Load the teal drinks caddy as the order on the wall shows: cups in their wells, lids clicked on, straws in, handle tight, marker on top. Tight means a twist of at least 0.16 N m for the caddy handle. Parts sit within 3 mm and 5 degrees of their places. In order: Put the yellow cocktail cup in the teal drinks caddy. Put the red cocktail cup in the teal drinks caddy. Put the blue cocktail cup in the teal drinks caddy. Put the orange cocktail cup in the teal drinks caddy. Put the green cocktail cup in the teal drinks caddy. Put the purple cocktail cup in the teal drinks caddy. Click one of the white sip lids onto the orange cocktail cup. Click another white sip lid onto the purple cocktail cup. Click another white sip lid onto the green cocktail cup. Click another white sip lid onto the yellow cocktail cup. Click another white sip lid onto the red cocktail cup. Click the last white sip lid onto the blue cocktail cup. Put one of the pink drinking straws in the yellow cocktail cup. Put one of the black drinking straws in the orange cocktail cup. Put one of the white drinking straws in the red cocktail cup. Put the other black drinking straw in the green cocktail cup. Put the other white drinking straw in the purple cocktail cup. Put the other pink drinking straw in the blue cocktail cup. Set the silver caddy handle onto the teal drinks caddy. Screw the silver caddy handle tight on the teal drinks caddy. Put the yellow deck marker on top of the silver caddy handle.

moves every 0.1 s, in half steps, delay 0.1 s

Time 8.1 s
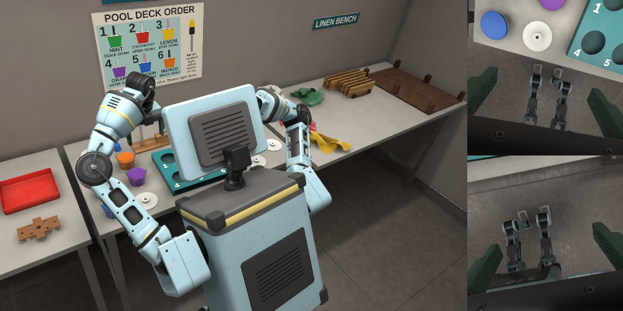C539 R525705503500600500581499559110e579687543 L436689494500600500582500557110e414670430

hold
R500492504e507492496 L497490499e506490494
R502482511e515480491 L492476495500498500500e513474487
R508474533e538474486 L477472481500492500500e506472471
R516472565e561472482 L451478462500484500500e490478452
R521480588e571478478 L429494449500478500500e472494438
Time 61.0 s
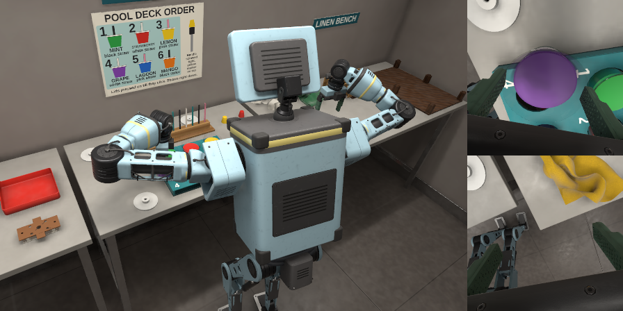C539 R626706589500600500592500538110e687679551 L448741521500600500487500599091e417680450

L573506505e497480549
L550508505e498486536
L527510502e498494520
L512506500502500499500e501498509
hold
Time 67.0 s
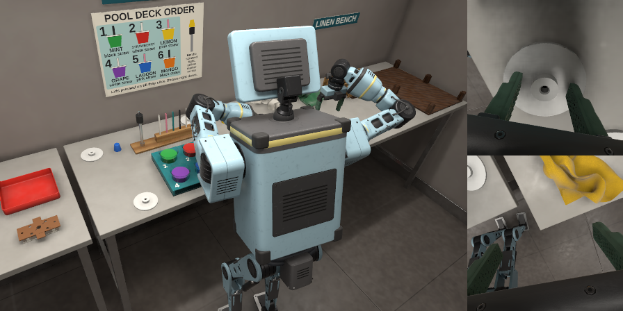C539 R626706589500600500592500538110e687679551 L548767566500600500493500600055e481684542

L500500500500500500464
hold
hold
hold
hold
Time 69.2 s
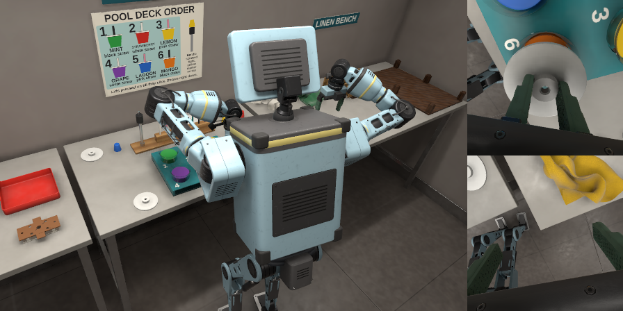C539 R626706589500600500592500538110e687679551 L512743550500600500502500600028e444668521

L496504498500502500500
hold
L500500500
hold
L499508503
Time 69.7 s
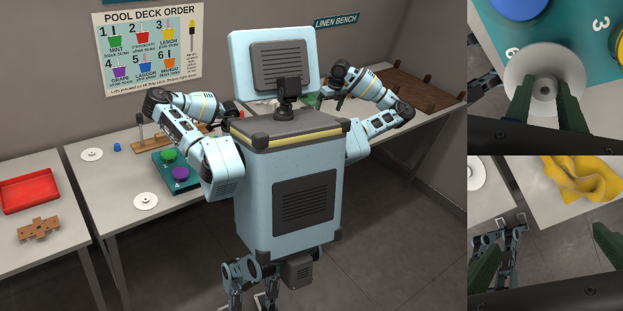C539 R626706589500600500592500538110e687679551 L511744550500600500503500600028e443668520

L496516505
L498520504
L499518503
L500516500
L500516500
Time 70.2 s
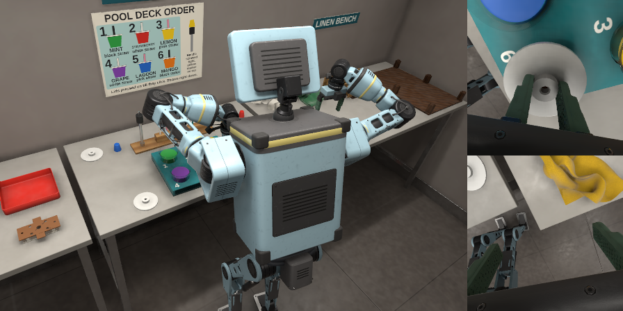C539 R626706589500600500592500538110e687679551 L510748551500600500503500600028e443670521

L500520500
L500524500
L500524500
hold
L500516500
L500506500
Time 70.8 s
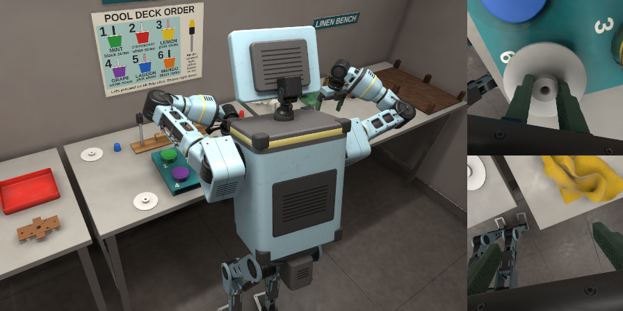C539 R626706589500600500592500538110e687679551 L510748550500600500503500600028e443671521

L500498500
L500490500
L500488500
hold
hold
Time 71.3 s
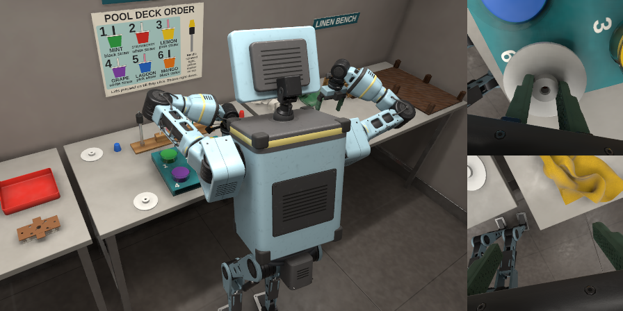C539 R626706589500600500592500538110e687679551 L510747550500600500503500600028e443670521

hold
L500504500
L500510500500500500518
L500508500
hold
hold
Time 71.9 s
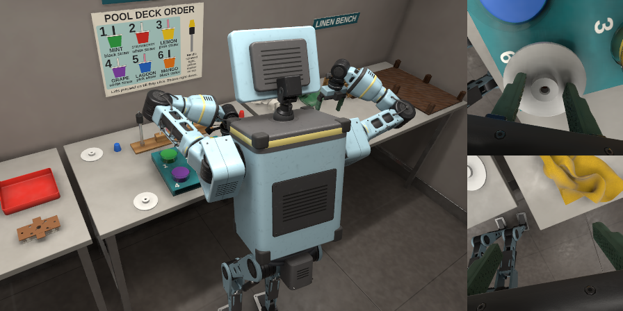C539 R626706589500600500592500538110e687679551 L510748551500600500503500600046e443671521

L500500500
L500486500
L495470496
L476454484e479468469
L455446469
L432458453
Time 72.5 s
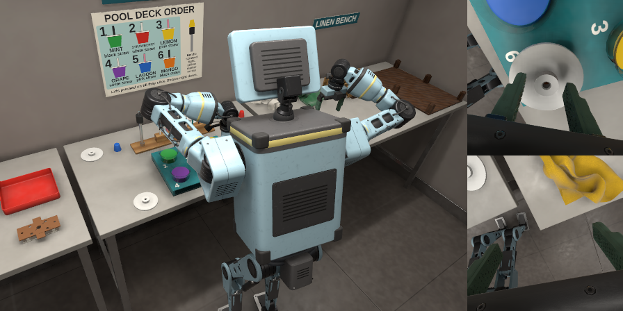C539 R626706589500600500592500538110e687679551 L508742549500600500503500600046e441667518

L417480440
L410494436
L410504436498498501508e443514390
L412514436e448524384
L412518436e459532378
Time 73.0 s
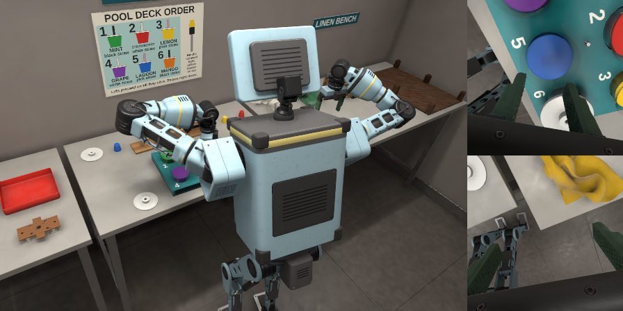C539 R626706589500600500592500538110e687679551 L486737533501600500502500600047e424667491

L411520437
L411522437501500502500
L412524436
L411522437
L411524437
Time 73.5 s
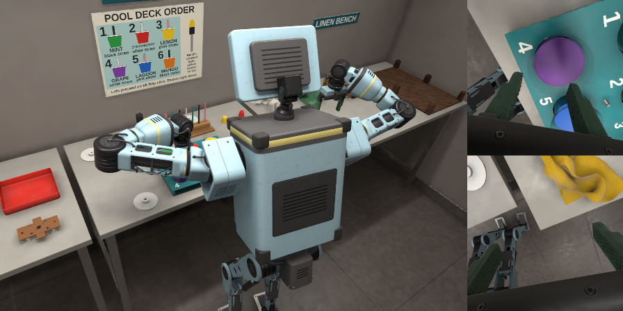C539 R626706589500600500592500538110e687678551 L462742516501600501502499600054e416679454

L412526439e531552381
L413530441e539550395
L414536440e544546410
L421542447499498503500e540534427
L432550453
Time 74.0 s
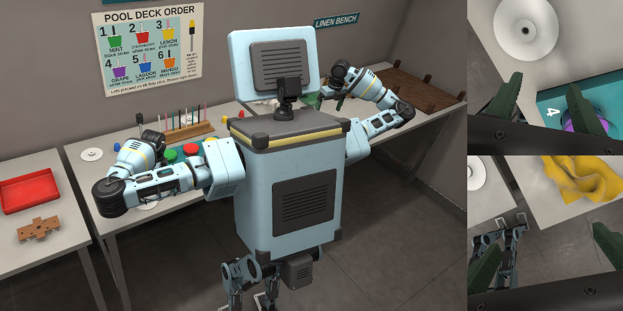C539 R626706589499600500592500538110e687679551 L439750499501600501502499600054e425693423

L455544469
L480532486
L493518497
hold
hold
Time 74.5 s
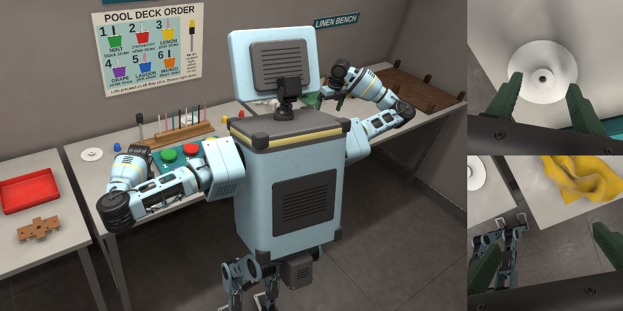C539 R626706589500600500592500538110e687679551 L429760492500600500501500600054e430696415

hold
L503516498
L507532496
L505534497
L502530499
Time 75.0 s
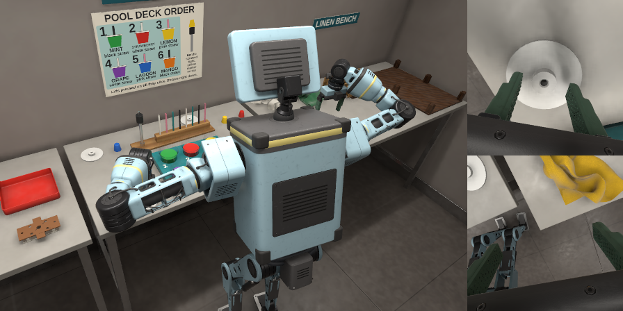C539 R626706589500600500592500538110e687679551 L430765491500600500501500600054e430695415

L500518500
hold
L500500500
L500500500500500500464
hold
hold
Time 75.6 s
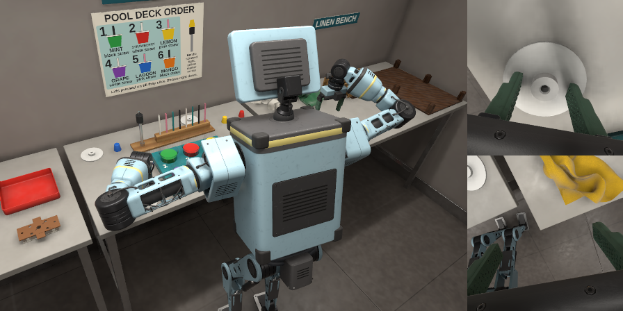C539 R626706589500600500592500538110e687679551 L430768491500600500501500600047e429695416

hold
hold
hold
L500496500
L500486500
L500480500
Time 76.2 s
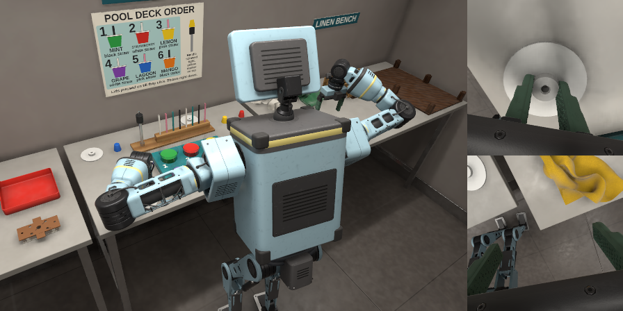C539 R626706589500600500592500538110e687679551 L430768491500600500501500600028e429695416

L500478500
L500484500
hold
L500498500
hold
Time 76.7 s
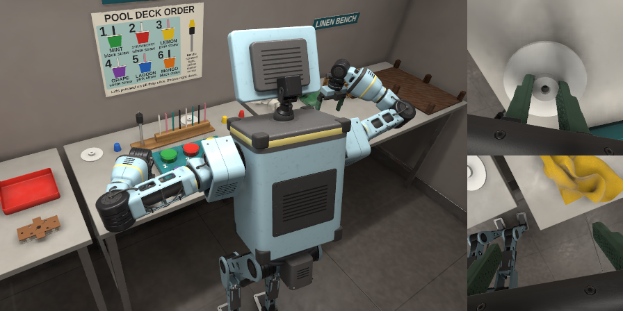C539 R626706589500600500592500538110e687679551 L430763491500600500501500600028e430695415

hold
B500501501
B502505503
B505510506
B507515509
B509520511
